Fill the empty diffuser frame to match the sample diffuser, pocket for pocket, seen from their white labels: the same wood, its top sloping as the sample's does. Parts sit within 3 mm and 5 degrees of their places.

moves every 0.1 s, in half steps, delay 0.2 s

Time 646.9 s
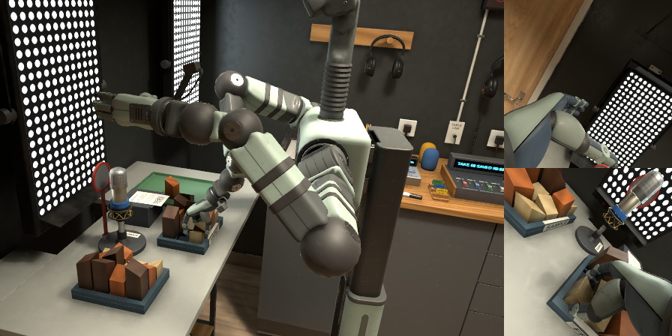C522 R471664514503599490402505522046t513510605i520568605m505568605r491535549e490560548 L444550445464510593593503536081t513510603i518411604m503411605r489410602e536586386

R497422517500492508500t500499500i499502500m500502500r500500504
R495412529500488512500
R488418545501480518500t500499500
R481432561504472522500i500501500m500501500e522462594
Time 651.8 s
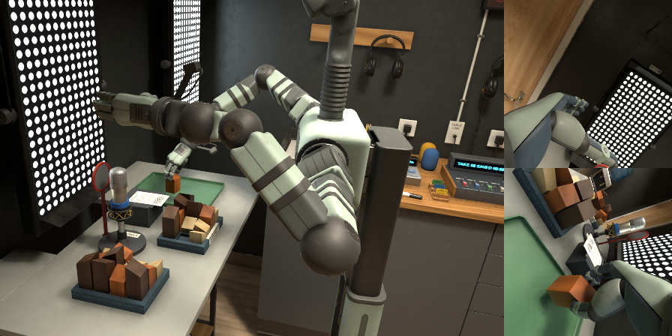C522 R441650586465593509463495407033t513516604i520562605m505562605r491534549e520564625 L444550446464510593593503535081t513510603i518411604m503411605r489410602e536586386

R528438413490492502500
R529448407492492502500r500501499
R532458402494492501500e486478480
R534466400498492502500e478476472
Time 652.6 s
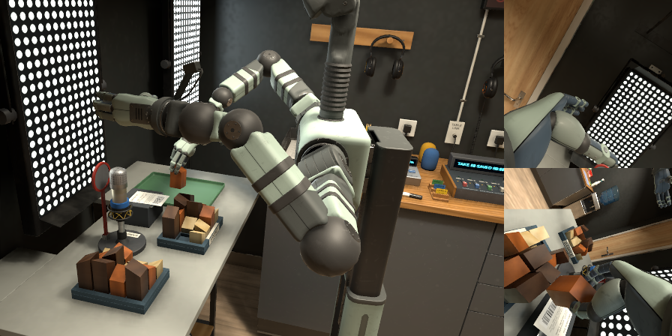C522 R453629545463593499473488404033t513516604i520562605m505562605r491536547e515550614 L444549445464510593593503536081t513510603i518411604m503411605r489410602e536586386

R531504405512496500500
R527508419510496498500
R518508446508498498500
R513508471506500499500
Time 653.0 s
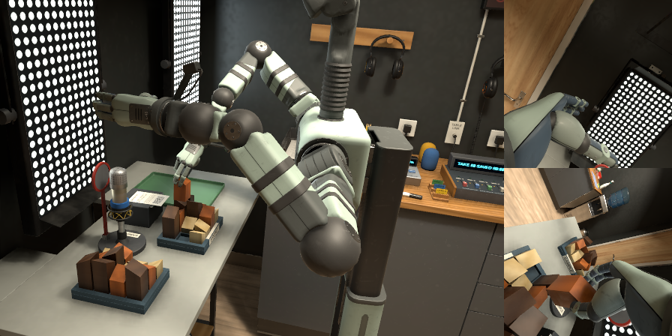C522 R459629523464593505477497403033t513516604i520562605m505562605r491536547e506543595 L443550445464510593593503536081t513510603i518411604m503411605r489410602e536586386

R506504489
R504500499
hold
hold
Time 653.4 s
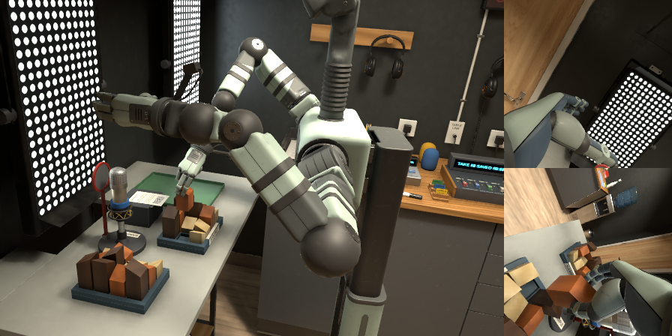C522 R461631517465593509477500403033t513516604i520562605m505562605r491536547e504541589 L444550445464510593593503536081t513510603i518411604m503411605r489410602e536586386

hold
Rt500516497
R500498502
R501498504
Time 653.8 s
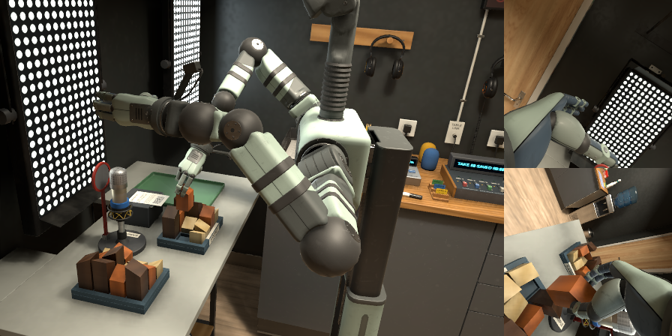C522 R461631517465593508477500403033t513516604i520562605m505562605r491536547e504541589 L444550445464510593593503535081t513510603i518411604m503411605r489410602e536586386

hold
hold
hold
R502510502
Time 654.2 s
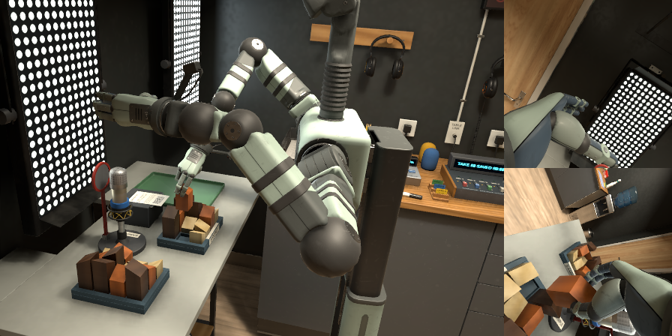C522 R460631517465593508477500403033t512516604i520562605m505562605r491536547e504541589 L444550445464510593593503536081t513510603i518411604m503411605r489410602e536586386

R505526503498500500500
R505548503
R503566504e463548497
R501576504e458558496
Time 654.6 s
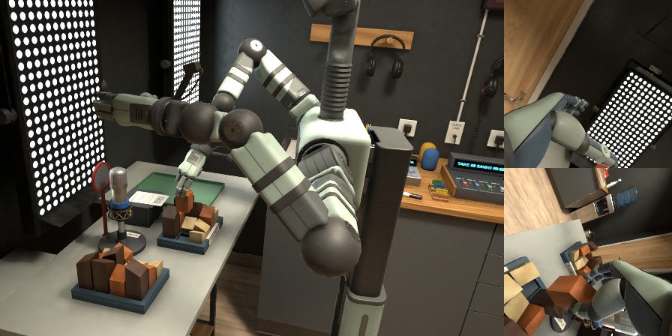C522 R461635517465593508477499403033t512516604i520562605m505562605r491536547e501545589 L444550445464510593593503536081t513510603i518411604m503411605r489410602e536586386

R500574502
R502560502
R504546501
R504530501
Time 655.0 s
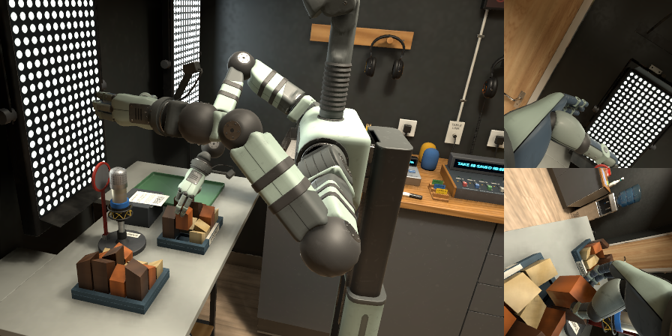C522 R461650517465593508477500403033t512516604i520562605m505562605r491536547e494556588 L443550445464510593593503536081t513510603i518411604m503411605r489410602e536586386

R505522503
R503516504
R502514502
hold
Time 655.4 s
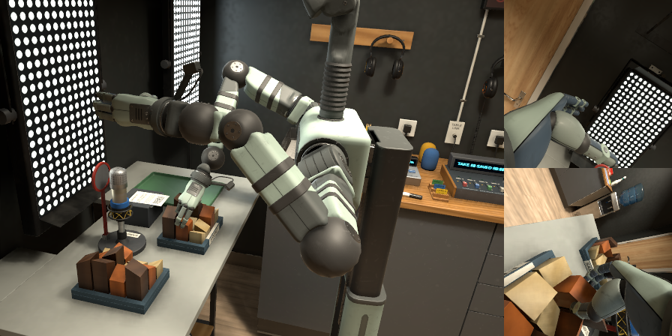C522 R461657517465593508477500403033t512516604i520562605m505562605r491536547e491560587 L444550445464510593593503536081t513510603i518411604m503411605r489410602e536586386

hold
R502498502
hold
Rt501512498i500494499m500494499
Rt500504500i500498500m500498500
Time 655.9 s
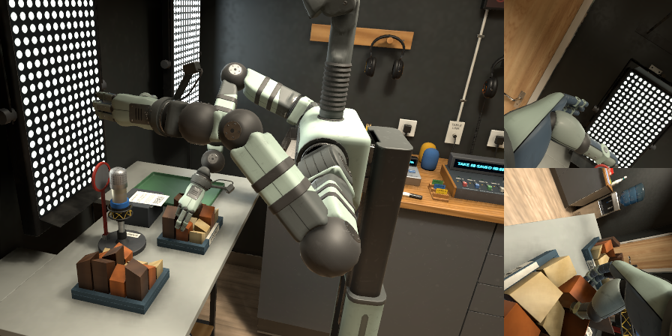C522 R461659517465593508477499403033t512516604i520562605m505562605r491536547e491561587 L444550445464510593593503536081t513510603i518411604m503411605r489410602e536586386

Rt500499500i500501500m500501500
R502496502
Ri500501500m500501500
Rt500499500i500501500m500501500
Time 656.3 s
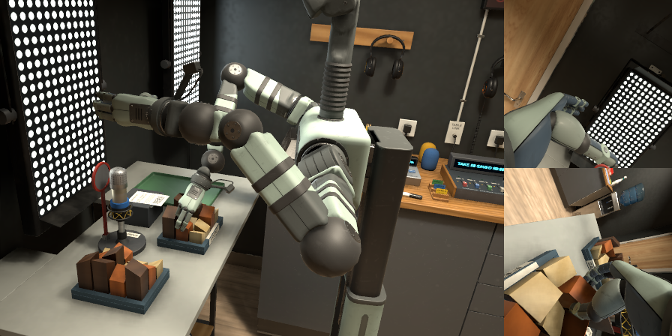C522 R461658517465593508477499403037t512514605i520563605m505563605r491536547e491561587 L444550445464510593593503536081t513510603i518411604m503411605r489410602e536586386

Rt500497500i500503500m500503500
R502494502t500494500i500505500m500505500r500499502
R503486504t501496500i500504500m500504500r500499504
R507468505t501498500r500499504
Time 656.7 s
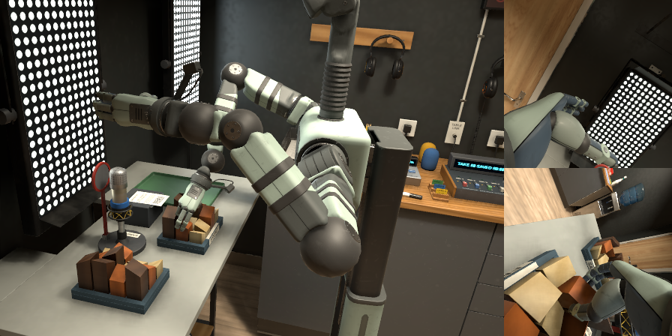C522 R461658517465593508477499403042t512511605i520566605m505566605r491536548e491561587 L444550445464510593593503536081t513510603i518411604m503411605r489410602e536586386

R513448506i500501500r500499505
R522428510t500497500i500504500m500504500r500499504
R530416517t500495500i500506500m500506500r500499503e548440526
R538408519t500495500r500500502e559438531
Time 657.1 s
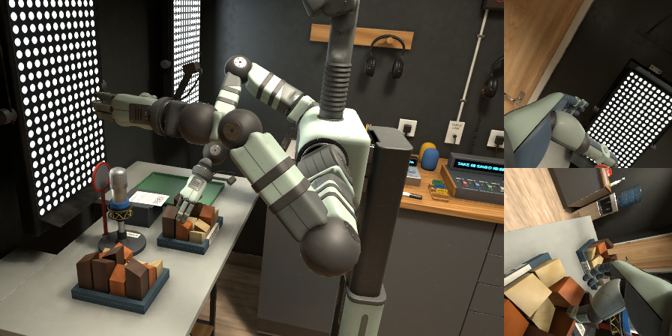C522 R463648518465593508477499403048t513509605i520569605m505569605r491534553e496552589 L443550445464510593593503535081t513510603i518411604m503411605r489410602e536586386

R543408522i500503500
R543414522
R541422521
R534442516
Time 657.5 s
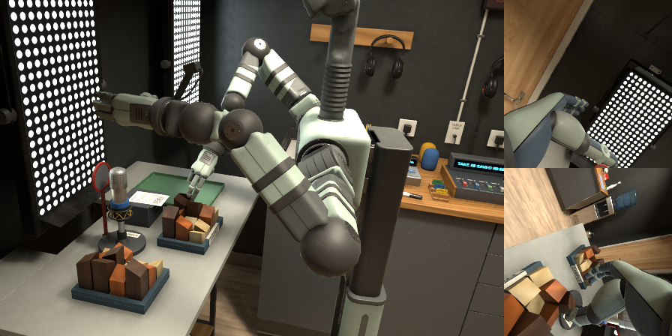C522 R471629522465593508477499403057t512504605i520574605m505574605r491534555e511539596 L444550445464510593593503535081t513510603i518411604m503411605r489410602e536586386

R527464513
R516486509
R507498505
hold
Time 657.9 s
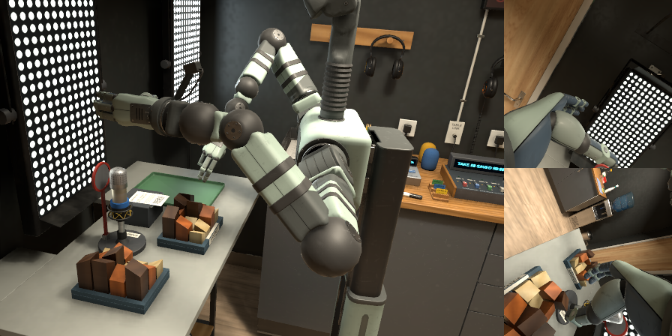C522 R476620525465593508477499403058t512504605i520574605m505574605r491534555e520534600 L444550445464510593593503535081t513510603i518411604m503411605r489410602e536586386

R502502502
hold
hold
hold
